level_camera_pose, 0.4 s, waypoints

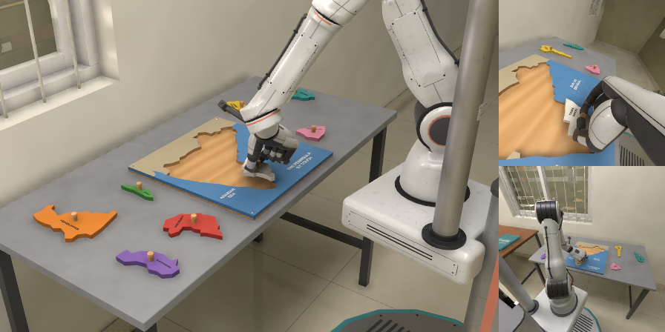R 16 825 1465, -26 94 20, 57 -1 82, 1, tips 24 50 154, 26 80 157, 9 64 89, -14 60 80, -31 59 72. Base. Camera 870, 0 49 87, 100 1 0
R504706616474594520557499582001t500500500i500500500m500500500r500500500l500500500 B500500500

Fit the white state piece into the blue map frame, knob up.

R504707615473594520559499581000t501507497i501494496l501500500
